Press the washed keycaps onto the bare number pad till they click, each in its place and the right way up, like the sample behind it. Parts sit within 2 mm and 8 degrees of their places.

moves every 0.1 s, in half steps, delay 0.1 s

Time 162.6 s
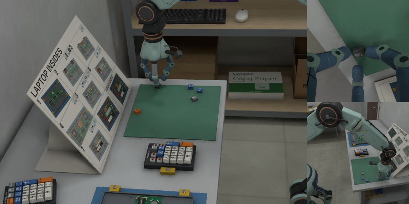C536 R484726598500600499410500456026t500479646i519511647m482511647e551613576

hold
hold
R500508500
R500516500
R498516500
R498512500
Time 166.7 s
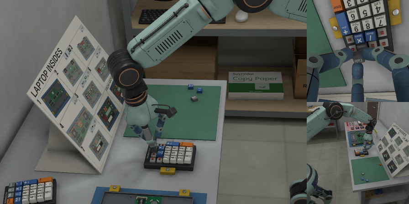C536 R482719511517598513421521443015t500483646i514507647m486508646e547622529

R501526484
R500518498
hold
R500502502
hold
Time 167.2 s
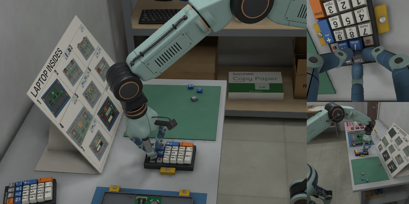C536 R483723509518598513421522442015t500483646i513507647m486507646e545625528

hold
hold
R498500500
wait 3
R500502500
R500504500
hold
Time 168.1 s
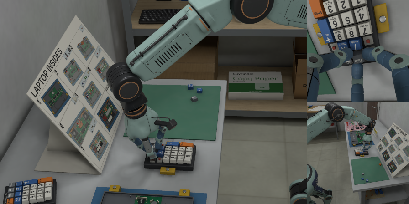C536 R482723509518598513421522442015t500483646i513507647m486507646e545626528

Ri498499499m501499499
Rt500501500i499500500m501500500
Rt500499500i501501500m499501500
Rt500497500i503502500m498501500
hold
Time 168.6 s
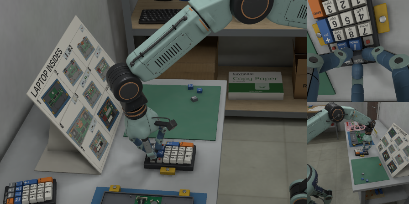C536 R482723509518598513421522442017t500482647i514507646m485508647e545626528

hold
R500498500
R500490500t500501500
R500484500t500504500i497499501m505498500
R502484502498500504500t500504500
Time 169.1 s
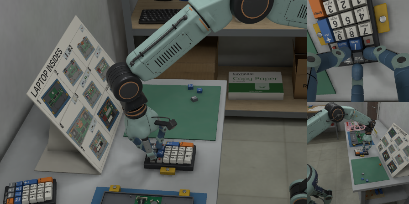C536 R482722509518598513421522442021t500481646i516509646m484508647e546625528

R506488503496500506500t500504500i496498500
Rt500504500i495497500m505498500
R502498502t500504500i495497500m505498500
Rt500504500i495497500m505497500
Rt500504501i495497500m505497500
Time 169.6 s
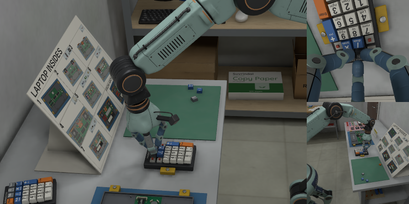C536 R483720510515598511421519442006t500488646i509505647m491506647e547621529

R500500500t500504501i495497500m505497500
Rt500505500
R500506500t500502499i496498498m503498498
R500512500t500504498i494497497m506497497
R500518500t500504498
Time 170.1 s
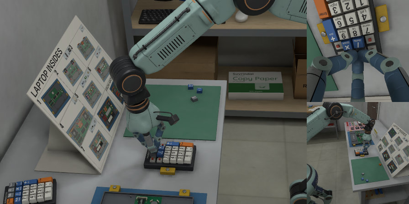C536 R483721510515598511421519442000t500491647i507503648m494503648e547622529

R500522500i494497497m506497497
R502528500
R502530500500500500500t500505498
R502530502
R504526502
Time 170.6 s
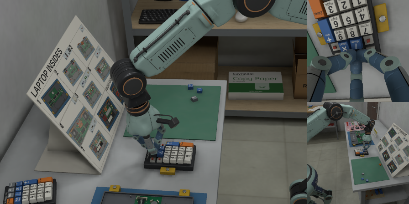C536 R482722509514599510420517442000t500490648i507500646m494500646e547622529

R504510502
R504492504t500505498i494501499m505501499
R508480519t500501498i499502499m501502499
R513472537t500493499i506505499m494505499
R522478568498498504500t500488499i511508499m489507499
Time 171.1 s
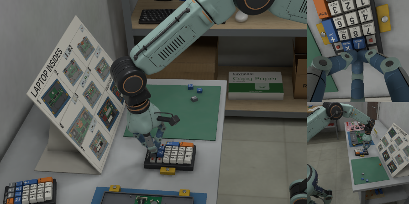C536 R484719512514598511421518442001t500491647i507503647m493504647e549618531

R532492595496496506500t500489500i511507500m489507500
R537498610496494506500
R538498618496494506500t500498500
R540498618496494506500
R540500618496494506500
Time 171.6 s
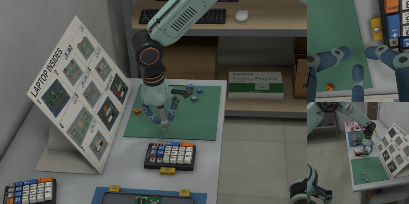C536 R492717539509599507422511438026t500479647i518511647m482511647e557602547

R540500620496494504500
R540500620496494504500
R540500620496494506500
R540502616496494506500
R539506612497494506500
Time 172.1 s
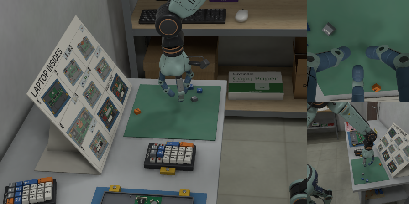C536 R503718572503600502426504433026t500479646i518511647m482511647e564595563

R534512599498494504500
R525524580498496502500
R517534556500498502500
R510532529
R503526508
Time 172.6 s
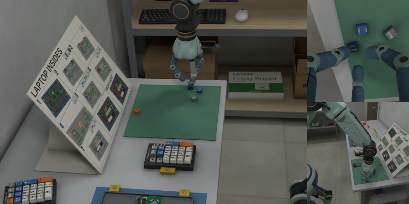C536 R510724594500600500428500430026t500479646i518511647m482511647e564597573

R500514500500500500500
hold
hold
R500510500
R500518500
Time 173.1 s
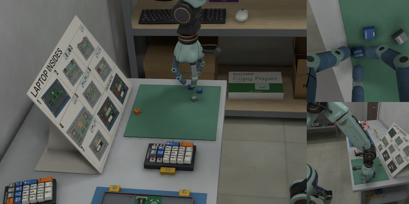C536 R510726594500600500429500430026t500479646i518511647m482511647e563598574

R500516500
R500508500
R500504500
hold
Rt500505500i495497500m505497500
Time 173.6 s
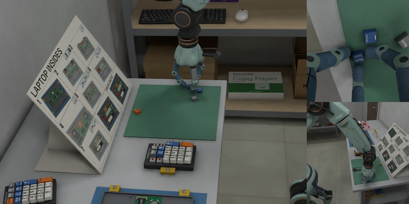C536 R511729594500600500429500430026t500479646i518511647m482511647e562600574

hold
Rt500505500i495497500m505497500
Rt500505500i495497499m505497499
Rt500501500i498499499m501499499
Rt500502499i496498498m504498498
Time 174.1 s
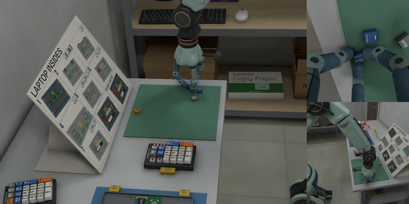C536 R510729594500600500429500430015t500484647i514508647m486508647e562600574

hold
Ri497498498
Rm503498499
R500496500
R500492500
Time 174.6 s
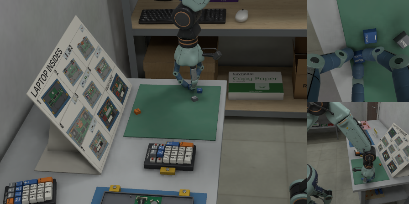C536 R510729594500600500429500430015t500484647i513508646m486508647e562599574

R500486500
R500482500
hold
R500496500
hold
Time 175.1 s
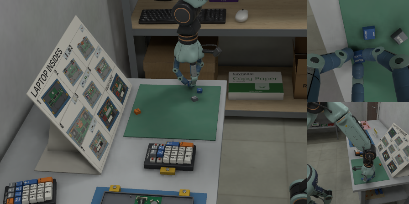C536 R510726594500600500429500430015t500484647i513508646m486508647e563598574

Ri498498499
R500498498
R498486496
R495472486
R488462457502502498500
R480462424504504494500
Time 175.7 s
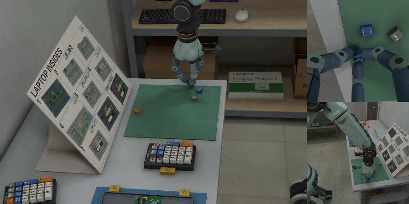C536 R510722592500600500428500430015t500484647i513508647m486508647e565595570

R471472395507506493500
R464482377507506493500
R463492366505506492500
R463498364504506494500
R463500366504506494500
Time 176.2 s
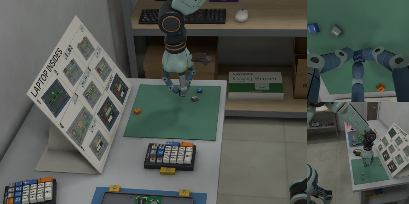C536 R501716561507600506425509434015t500484647i513508647m486508647e561597554

R465500369505506492500
R465502371505506492500
R463502368505506492500
R463504370505506492500
R466506381504504494500
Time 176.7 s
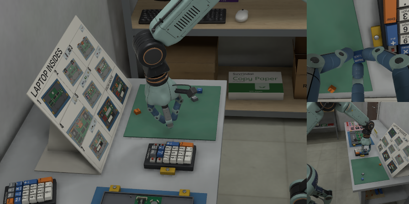C536 R492716525514598511422518440015t500484647i513508647m486508647e553610535

R472514399502504496500
R481522422502504496500
R489526459t500503498m502497498
R495526484
R498518498
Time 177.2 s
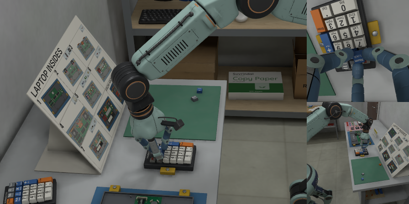C536 R487721504518597514421523443015t500484647i513508647m486507647e547623525

hold
hold
hold
R500504500
R500506500
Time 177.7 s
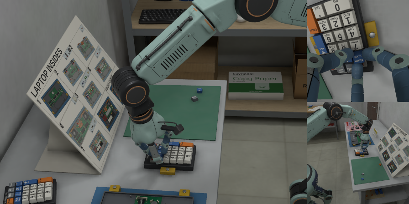C536 R486723504518598513421522443015t500484646i513508647m486507646e547624525

hold
Rt500502499i498499499m502499499
Rt500501500i499500500m501500500
Rt500499500i501501500m499501500
Rt500497500i503501500m497501500
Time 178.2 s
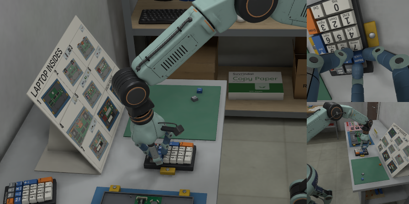C536 R486723504518598513421522442016t500483647i514508647m486507646e547624525

hold
hold
hold
R500492500m497501501
R500482502t500504500i495498500m502499501
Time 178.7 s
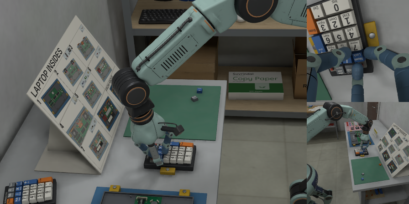C536 R486723504518598513421522442021t500481646i516509647m485508646e547623525

R502482502498500504500
R506488503496500506500t500504500i495498500m504498500
R506492503496500506500t500504500i495497500m505498500
Rt500504500i495497500m505498500
R500500500500500500500t500504500i495497500m505498500
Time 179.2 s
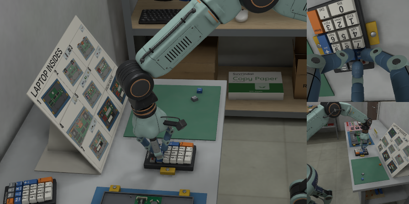C536 R487720504514598511421518442008t500487646i510506647m489506647e550618527

Rt500504500i495497500m505497500
Rt500504500i495497500m505497500
Rt500504500
R498506500t500505500i497498499m504498499
R498512500t500501499i496498498m504498498
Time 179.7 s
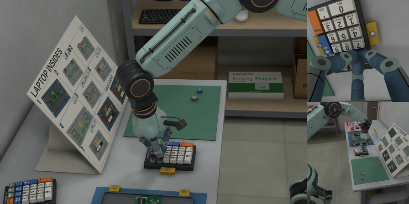C536 R487720504515598511421518442000t500491647i506504648m493504648e549619526

R500518500t500503498i494497496m506497497
R500522500t500503498m507496497
R500528502
R502530502m506498498
R504530500i494499498
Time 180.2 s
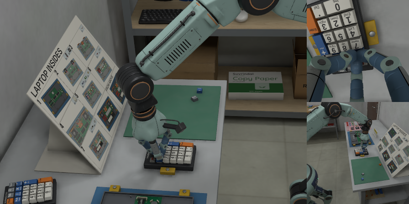C536 R486722504513599510420517442000t500490647i507500646m494501646e549620526

R504528502
R506510503
R506492504
R510480519t500501499i498501499m501501499
R515472537t500493499i506505499m494505499
R524480568498500504500t500489499i511507499m489507499
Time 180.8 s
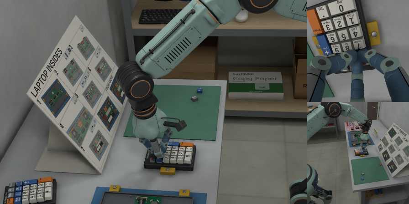C536 R488719507514598511421518442000t500490647i507503647m493503647e551615529

R534492593496498506500t500490500i511507500m489507500
R541498610496500506500
R544498616496500506500
R544498618496500506500t500499500
R544498616498498504500
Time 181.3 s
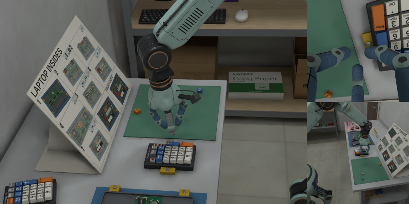C536 R498718534509599507420511441025t500479647i518510647m482510647e559600545

R544500620498498504500
R542500616496500506500
R544500618496500506500
R544502616497500506500
R541506610497500506500
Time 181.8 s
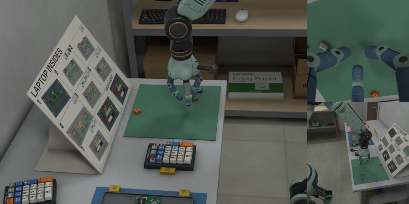C536 R510718566504600502420504440026t500479647i518510647m482510647e567592560

R538514600497498506500
R529524581498498504500
R519532554
R510532527
R503526508
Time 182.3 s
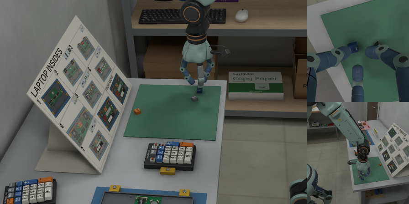C536 R517724587500600500421500439026t500479647i518510647m482510647e568593570

R500514502
R500506500
hold
hold
hold
R500508500
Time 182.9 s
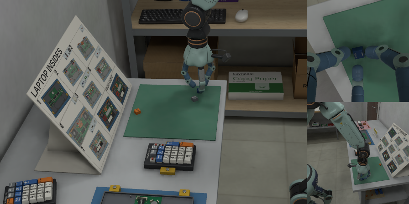C536 R518726588500600500421500439026t500479647i518510647m482510647e566594571

R500516500500502500500
R498516500
R498510500
hold
hold
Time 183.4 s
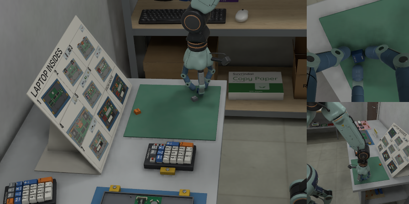C536 R517729588500600500420500440026t500479647i518510647m482510647e565596571

Rt500505500i495497500m505497500
hold
Rt500505500i495497499m505497499
Rt500505500i494497499m506497499
Rt500501500i498499499m502499499
Rt500502498i496498498m504498498
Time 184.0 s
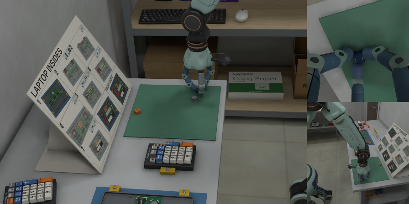C536 R517729588500600500420500440015t500484647i514508647m486508647e565596571

Rt500502498
Ri497498498m503498498
hold
R500496500
R500492500
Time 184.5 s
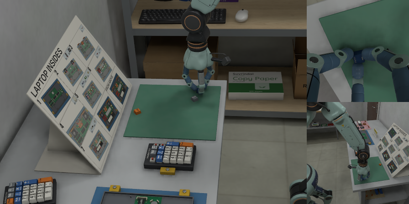C536 R517729588500600500420500440015t500484646i513508647m486508647e565596571

R500486500
R500482500
hold
hold
R500500500
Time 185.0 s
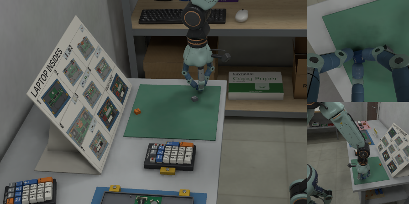C536 R517726588500600500420500440015t500484646i513508646m486508646e566594571

hold
R500498500
R498486496
R495472488500506500500
R483464462502526498500
R472464433503546494500
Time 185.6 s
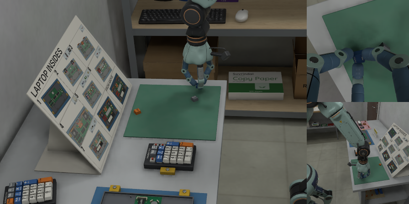C536 R517722586500600500418500443015t500484646i513508646m486508646e569592568

R458472404503564490500
R450482385503576488500
R446492377503584488500
R448498379499584488500
R448502377497584490500
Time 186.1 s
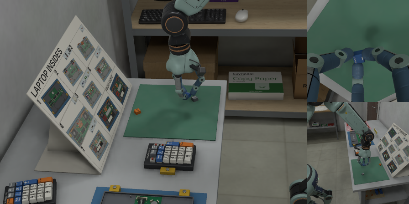C536 R505716557510599500401510506015t500484646i513508646m486508646e561597555

R448502381495584490500
R448504383495582492500
R451506389493576491500i498498499m502498499
R462514408492560495500
R472522433494542497500
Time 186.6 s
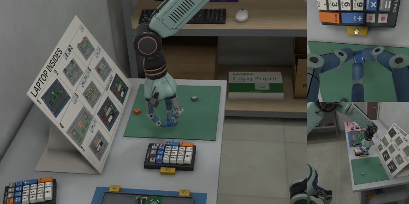C536 R491717526515598487431520570015t500484646i514507647m486508646e553607544

R483526464496522500500
R491528485
R498518498
R500508500
hold
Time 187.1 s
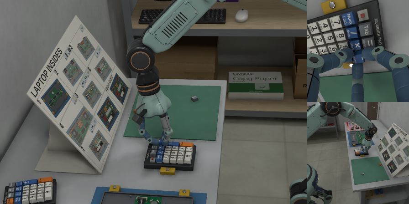C536 R488723518513598483442522578015t500484646i514507647m486508647e550612542

hold
hold
R500502502
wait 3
R500502500
hold
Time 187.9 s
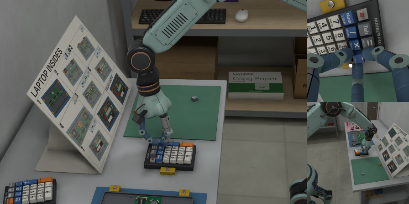C536 R488723519513598483441522578015t500484646i514507647m486507647e550612542

R500502500
Rt500502499i499499499m502498499
Rt500501500i499500500m501499500
Rt500499500i501501500m499501500
Rt500497500i503502500m498502500
